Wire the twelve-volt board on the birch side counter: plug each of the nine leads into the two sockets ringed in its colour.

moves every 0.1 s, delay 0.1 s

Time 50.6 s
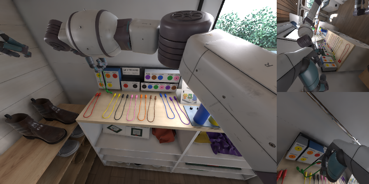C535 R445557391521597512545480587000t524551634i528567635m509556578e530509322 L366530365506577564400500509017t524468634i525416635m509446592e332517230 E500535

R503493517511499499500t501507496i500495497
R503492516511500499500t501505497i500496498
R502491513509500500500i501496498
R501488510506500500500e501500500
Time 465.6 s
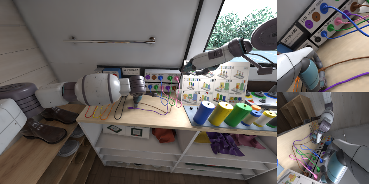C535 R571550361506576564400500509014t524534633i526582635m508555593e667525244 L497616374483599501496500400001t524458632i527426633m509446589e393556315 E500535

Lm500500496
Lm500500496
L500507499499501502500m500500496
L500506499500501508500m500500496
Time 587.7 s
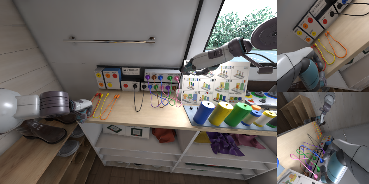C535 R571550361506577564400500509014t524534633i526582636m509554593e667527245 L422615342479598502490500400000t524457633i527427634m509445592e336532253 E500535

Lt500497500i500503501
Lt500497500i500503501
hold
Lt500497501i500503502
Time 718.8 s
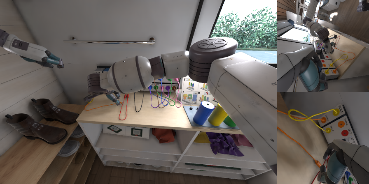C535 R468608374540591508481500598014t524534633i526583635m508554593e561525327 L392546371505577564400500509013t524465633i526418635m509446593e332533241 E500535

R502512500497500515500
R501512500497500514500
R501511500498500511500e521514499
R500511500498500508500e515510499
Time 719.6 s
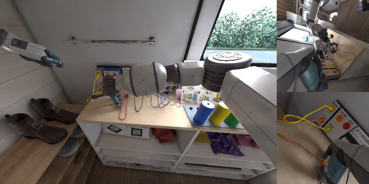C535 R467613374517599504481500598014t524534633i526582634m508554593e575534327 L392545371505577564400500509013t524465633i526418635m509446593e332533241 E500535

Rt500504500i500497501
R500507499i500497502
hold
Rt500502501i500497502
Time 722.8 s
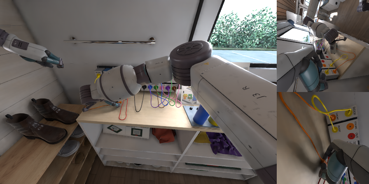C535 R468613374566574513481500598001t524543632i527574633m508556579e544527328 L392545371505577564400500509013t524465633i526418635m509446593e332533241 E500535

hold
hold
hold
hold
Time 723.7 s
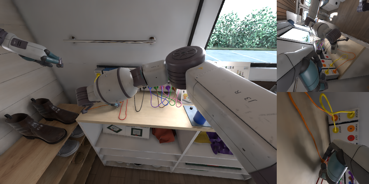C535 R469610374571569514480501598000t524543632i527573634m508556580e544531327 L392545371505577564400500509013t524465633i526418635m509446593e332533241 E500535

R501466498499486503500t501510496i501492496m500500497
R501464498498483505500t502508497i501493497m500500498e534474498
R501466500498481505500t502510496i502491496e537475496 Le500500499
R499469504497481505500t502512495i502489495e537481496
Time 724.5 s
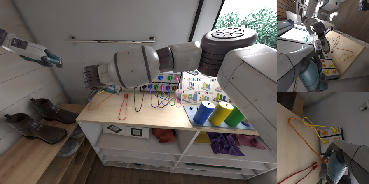C535 R466587377551577538439500580000t524544633i527573635m508556578e566517325 L392545371505577564400500509013t524465633i526418635m509446593e332533241 E500535

R484491521495480505500t503518491i503483491e519503498
R483493523495481505500e514506499
R481494524495480504500
R481496525495480504500
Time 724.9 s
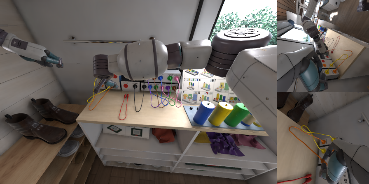C535 R458583386533583545418501557000t524544633i527573635m508556579e573519325 L392545371505577564400500509013t524465633i526418635m509446593e332533241 E500535

R480497526495480503500 L500501500
R480497527494481503500
R480496526494481503500
R481497525495482503500
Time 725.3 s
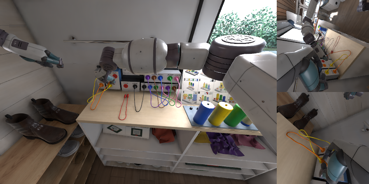C535 R450582395519586546407502536000t524544633i527573635m508556579e572522326 L392546371505577564400500509013t524465633i526418635m509446593e332533241 E500535

R484498520496484502500e485514504
R488498516497488502500e487511503
R492499510498492501500
R495499506498495501500
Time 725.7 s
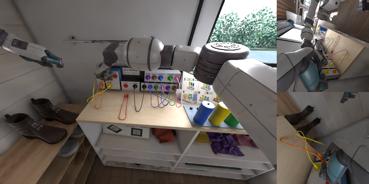C535 R443580403506590543401501513000t524544633i527573635m508556579e565528327 L392545371505577564400500509013t524465633i526418635m509446593e332533241 E500535

R497500503
Rt503516492i503484491
Rt503512495i502488494m500500499
Rt502508497i501492496m500501498
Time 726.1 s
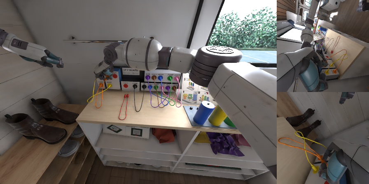C535 R442580405504591542401500510000t524544633i527573635m508556579e564529327 L392545371505577564400500509013t524465633i526418635m509446593e332533241 E500535

Rm500500499
Rt502508497
Rm500500501
R500500503499499500500
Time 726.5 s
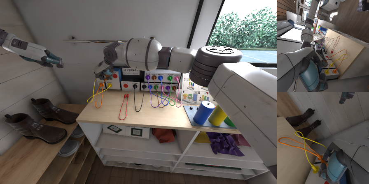C535 R442580405504590542401500510000t524544633i527573635m508556578e564529327 L392545371505577564400500509013t524465633i526418635m509446593e332533241 E500535

R500499506498497500500
R499500508497497500500
R499500508497497500500
R500500507
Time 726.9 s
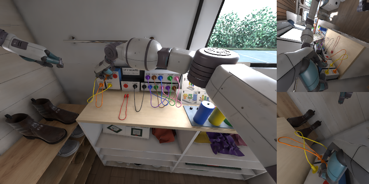C535 R442580407503591540400500507001t524544633i527573635m508556578e562531328 L392545371505577564400500509013t524465633i526418635m509446593e332533241 E500535

R501499506
R501500504
R500500504
R500501503
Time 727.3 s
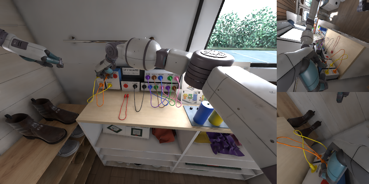C535 R442580409502592539400500506001t524544633i527573635m508556578e560532328 L392545371505577564400500509013t524465633i526418635m509446593e332533241 E500535

L500500500
Rt501509496i502491495
Rt501511495i502489494
Rt501508497i502492496
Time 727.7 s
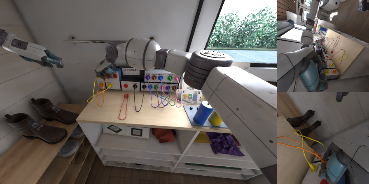C535 R442580410503592539400500506001t525544633i527573635m508556578e560532328 L392545371505577564400500509013t524465633i526418635m509446593e332533241 E500535

Rt501509496i502491495
R500500500t501512495i502489494
R500500497t502513494i502487493
R500500495t501510496i501490495
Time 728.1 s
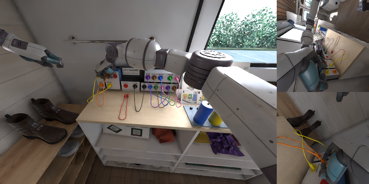C535 R442580410503592539400500506000t525544633i527573635m508556578e560532328 L392545371505577564400500509013t524465633i526418635m509446593e332533241 E500535

R500500496t501508497i501492496
R500500498
R499499499
R499498500
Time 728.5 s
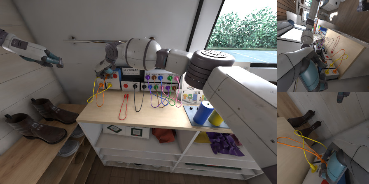C535 R442580408503592539400500506001t524544634i527573635m508556578e561532328 L392545371505577564400500509013t524465633i526418635m509446593e332533241 E500535

R500498501
R500499502
R500500504e497497500
R500500506
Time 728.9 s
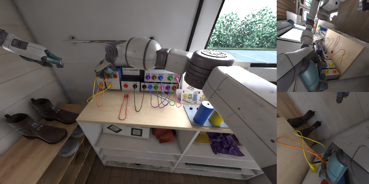C535 R442580409503592539400500506001t524544634i527573635m508556578e560532328 L392545371505577564400500509013t524465633i526418635m509446593e332533241 E500535

hold
hold
Rt501510496i502490495
Rt501508497i502492496
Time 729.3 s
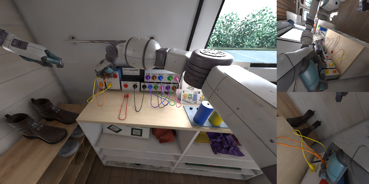C535 R442580410503592539400500506001t524544634i527573635m508556578e560531328 L392545371505577564400500509013t524465633i526418635m509446593e332533241 E500535

hold
hold
R500501501t502512495i502488494
Rt502513494i502487493
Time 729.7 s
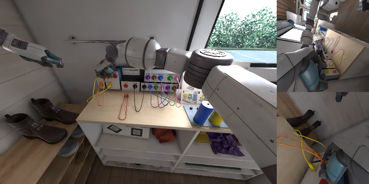C535 R442579410503592539400500506001t525544634i528573635m508556578e560531328 L392545371505577564400500509013t524465633i526418635m509446593e332533241 E500535

R500501502t502514493i502486492
R501502503t502517491i503483490
Rt502520489i503481488
R501501503t503523487i505479486
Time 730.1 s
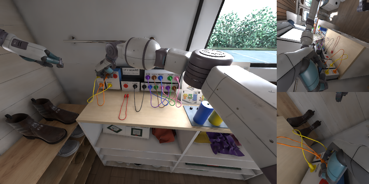C535 R442580410503592539400500506000t525544633i527573635m508556578e559532328 L392545371505577564400500509013t524465633i526418635m509446593e332533241 E500535

Rt503526485i505477484
Rt504528483i505474482
hold
hold
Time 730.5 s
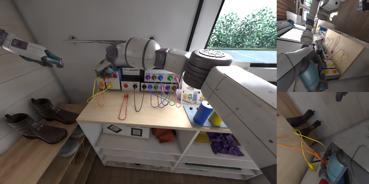C535 R442580411503592539400500506000t525544633i527573635m508556578e559532328 L392545371505577564400500509013t524465633i526418635m509446593e332533241 E500535

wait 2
R501501504
R502501506
R502501507
R502502508
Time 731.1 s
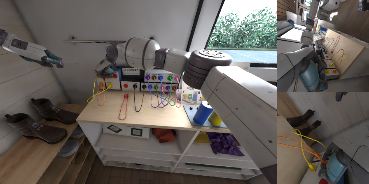C535 R442580411502592539400500506000t525544633i527573635m508556578e559532328 L392545371505577564400500509013t524465633i526418635m509446593e332533241 E500535

R502502509
R503501509
hold
hold
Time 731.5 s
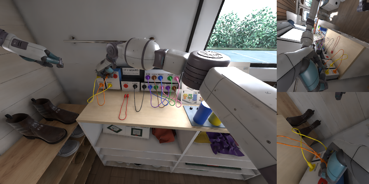C535 R442580413502592539400500505000t526545633i527573635m508556578e558533328 L392545371505577564400500509013t524465633i526418635m509446593e332533241 E500535

R502501503
R502501502
R502501501
hold
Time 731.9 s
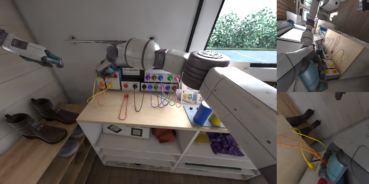C535 R442580412502592539400500506000t526545633i527573635m508556578e558533328 L392545371505577564400500509013t524465633i526418635m509446593e332533241 E500535

hold
hold
Rt503527484
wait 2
Rt502521489i504479487
Rt500507497i501492496
Rt500499500i500499500
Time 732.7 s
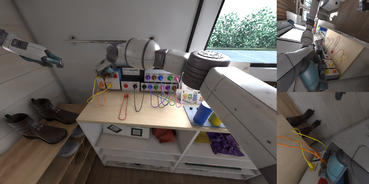C535 R442580412503592539400500506000t525545633i527573635m508556578e558533328 L392545371505577564400500509013t524465633i526418635m509446593e332533241 E500535

Ri500501500
Rt500499500
Ri500501500
Rt500497500i500502500
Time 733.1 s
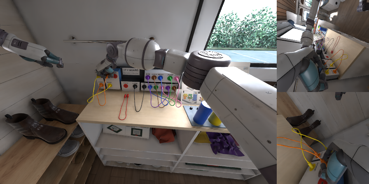C535 R442580412503592539400500506003t525543634i527575635m508556578e558533328 L392545371505577564400500509013t524465633i526418635m509446593e332533241 E500535

Rt500492500i499507500m500498504
Rt499490500i498509500m500500507
Rt499494500i499506500m500499509
Rt499498500m500497510
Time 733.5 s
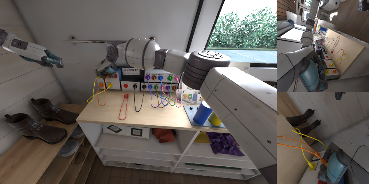C535 R442580412503592539400500506014t525534633i526582635m508555583e559533328 L392545371505577564400500509013t524465633i526418635m509446593e332533241 E500535

Ri500499500m500499511
R500499500m500500510
R500493498m500503508
R500485496m500502506
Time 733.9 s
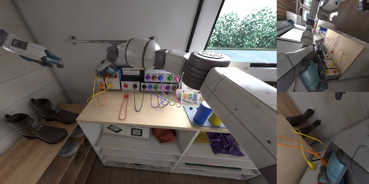C535 R442580412503592539400500506014t524534633i526582635m508553596e559532328 L392545371505577564400500509013t524465633i526418635m509446593e332533241 E500535

R499478494m500502502
R499476493m500501497e501485499
R499480495m500501495e500487499
R500487497m500500496e500489499
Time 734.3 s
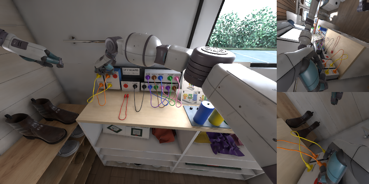C535 R442573410502592539400500506015t524534633i526582635m508556599e560529328 L392545371505577564400500509013t524465633i526418635m509446593e332533241 E500535

R500494499m500499497e499496500
Re500499500
Rm500499498
Rm500499499
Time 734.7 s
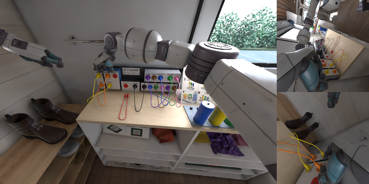C535 R442569409503592539400500506014t524534633i526582635m508555594e560526327 L392545371505577564400500509013t524465633i526418635m509446593e332533241 E500535

hold
hold
R504503496499500499500t500496500i499504500
R510507491498500497500t500493500i499507500
R518512486497501495500t500490500i499510500
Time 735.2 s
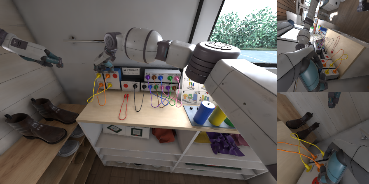C535 R443570408504592538400501506017t524532633i525584635m509554593e560526327 L392545371505577564400500509013t524465633i526418635m509446593e332533241 E500535

R524515482496501494500t499489506i498510506
R530518478496502492500t497489512i497511512e523493497
R533521475495502491500t497489516i497510516e524491496
R534521473495502491500t498491513i498510512
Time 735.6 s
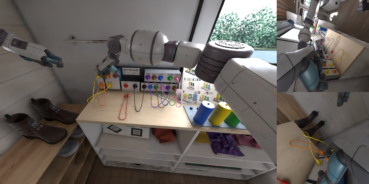C535 R455577399515593533401513508041t522517645i522601648m509554593e571524326 L392545371505577564400500509013t524465633i526418635m509446593e332533241 E500535

R534522473494501491500t502495508i500506507
R534522474494501490500t501498503
R533522474494502490500t502499501i500500501e518497496
R533522474494502490500t501498500e518494495
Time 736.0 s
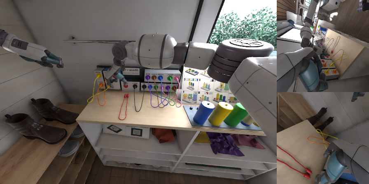C535 R468585389525593527403524508049t522512653i522607655m509554593e578524325 L392545371505577564400500509013t524465633i526418635m509446593e332533241 E500535

R533521474495502490500t499498500
R530519477495502491500
R526516480496501493500
R519513485496501494500
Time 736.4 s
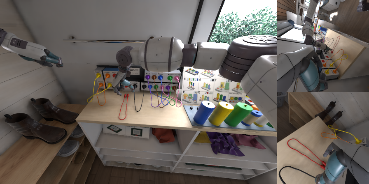C535 R481593379537590521407536509050t522510653i521606655m509554593e586522322 L392544371505577564400500509013t524465633i526418635m509446593e332533241 E500535

R514510489497501496500
R509506492498501497500
R508505494
R505503496499500498500
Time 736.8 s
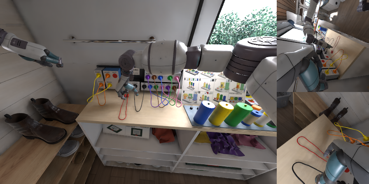C535 R487597374542589518409542508050t522510653i521606655m509554593e590522321 L392545371505577564400500509013t524465633i526418635m509446593e332533241 E500535

Re498496500
hold
hold
hold
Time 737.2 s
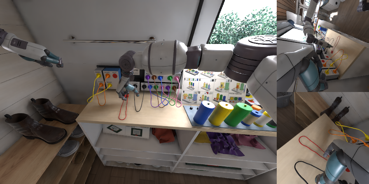C535 R488598373544588517410543508050t522510653i521606655m509554593e590521321 L392545371505577564400500509013t524465633i526418635m509446593e332533241 E500535

hold
R500501500502499500500
R499502499505498499500
R498503497509495497500
R497504496512493496500
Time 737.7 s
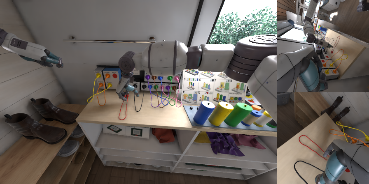C535 R488598373544586524411544508050t522510653i521606655m509554593e590520321 L392545371505577564400500509013t524465633i526418635m509446593e332533241 E500535

R497506496514493496500
R498508496514493496500
R498508497511494497500
R499508498508496498500e498496500
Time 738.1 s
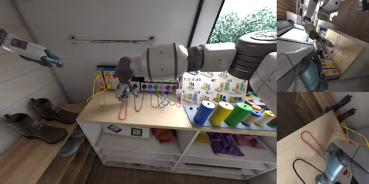C535 R487601373546578543412548508050t522510653i521606655m509554593e590519321 L392545371505577564400500509013t524465633i526418635m509446593e332533241 E500535

R500508499505498499500
R500508500
R499506506
R499503512
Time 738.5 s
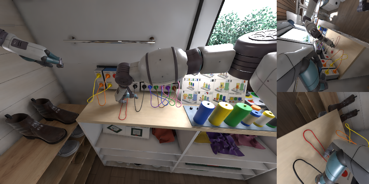C535 R486603373546575548413548508050t522510653i521605655m509554593e589519321 L392545371505577564400500509013t524465633i526418635m509446593e332533241 E500535

R499502517
R498502518
R497502518i501504500
R495502516500500499500
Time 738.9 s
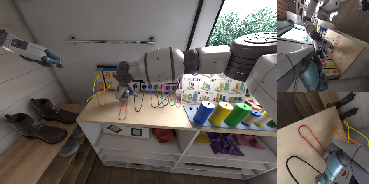C535 R485603380545575548412548508049t522510653i521604655m509554593e587521322 L392545371505577564400500509013t524465633i526418635m509446593e332533241 E500535

R490502512i501505500e485499504
R485502508
R483502506i500506499
R482502505i500507499
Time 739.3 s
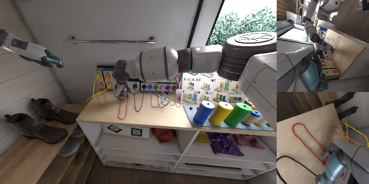C535 R480603384546575548413548508049t522510653i522603655m509554593e581521324 L392545371505577564400500509013t524465633i526418635m509446593e332533241 E500535

R482502505
R482502505i499507500
R484500504i499507500
R486497504
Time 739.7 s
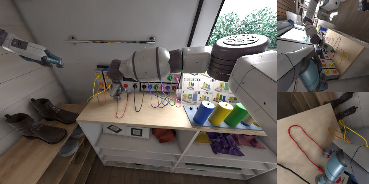C535 R474603385546575548413548508050t522510653i521605654m509554593e575522325 L392545371505577564400500509013t524465633i526418635m509446593e332533241 E500535

R492491502i500506500e493494500
R499485501e500489498
R502484499i500497500e502490498
R502488499i500495500e504493498
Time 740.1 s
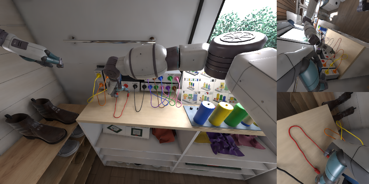C535 R472599386546575548413548508053t521510653i521612654m509554593e572520325 L392545371505577564400500509013t524465633i526418635m509446593e332533241 E500535

R501494500
hold
Ri500499500
hold
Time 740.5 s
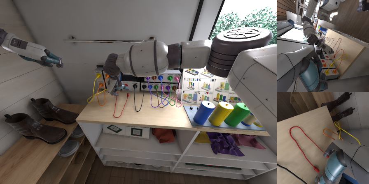C535 R472597386546575548413548508051t521509653i521607654m509554593e573518324 L392545371505577564400500509013t524465633i526418635m509446593e332533241 E500535

hold
R501500501500500501500t500503499i500496497
R502501503500500503500t500506495i501492492
R504503504500501505500t501510487i502490486
R505504505499501506500t502511482i503491484
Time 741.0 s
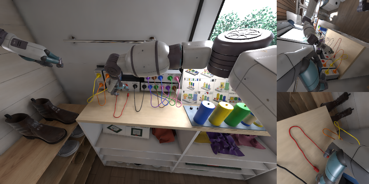C535 R473597386544576547412546508042t522515650i522599649m509554593e574518324 L392545371505577564400500509013t524465633i526418635m509446593e332533241 E500535

R506504506499501507500t502508485i502491489
R507505507500501509500t501507492i502491495
R508506508500501510500t500507497i501491499
R508506509500501511500t500509500i501495500
